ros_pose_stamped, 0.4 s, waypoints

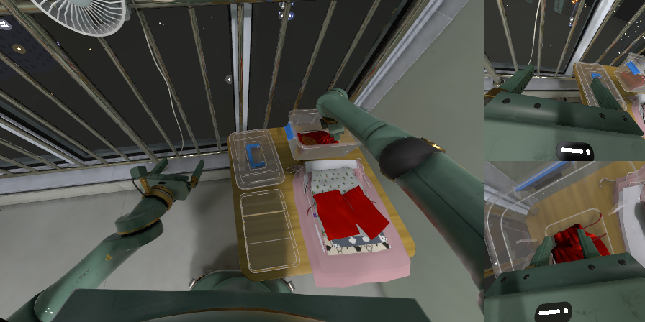R 731 -392 548, 13 -52 -85, -99 -1 -14, 50. L 505 191 652, 92 -12 -36, -9 -99 9, 110. Base. Camera 267 1 1090, 50 1 -87, 2 -100 0
right_pose: {position: {x: 0.7315, y: -0.3925, z: 0.5483}, orientation: {x: 0.669, y: -0.689, z: 0.240, w: 0.139}}
right_gripper: {position: 0.0501}
left_pose: {position: {x: 0.5048, y: 0.1906, z: 0.6518}, orientation: {x: 0.826, y: -0.014, z: 0.560, w: 0.063}}
left_gripper: {position: 0.1100}
base: {forward: 0.0000, left: 0.0000, turn_left: 0.000}

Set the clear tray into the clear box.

right_pose: {position: {x: 0.7174, y: -0.3733, z: 0.6662}, orientation: {x: 0.747, y: -0.596, z: 0.242, w: 0.168}}
left_pose: {position: {x: 0.5047, y: 0.1905, z: 0.6519}, orientation: {x: 0.826, y: -0.014, z: 0.560, w: 0.063}}
base: {forward: 0.0000, left: -0.0001, turn_left: 0.000}
